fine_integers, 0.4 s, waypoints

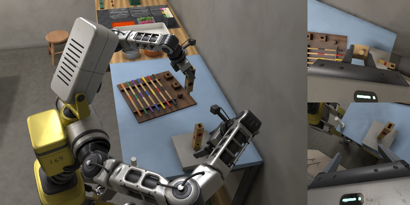R 417 -269 254, -25 47 -85, 89 46 0, 110. L 568 68 283, 53 -7 -85, -14 -99 0, 29. Base. Camera -23 -724 1005, 34 66 -68, 89 -45 0
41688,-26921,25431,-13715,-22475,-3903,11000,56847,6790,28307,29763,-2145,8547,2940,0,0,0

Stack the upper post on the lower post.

41694,-26918,25451,-13716,-22472,-3911,11000,52004,-6831,31066,29550,-3018,8429,15,2,0,0
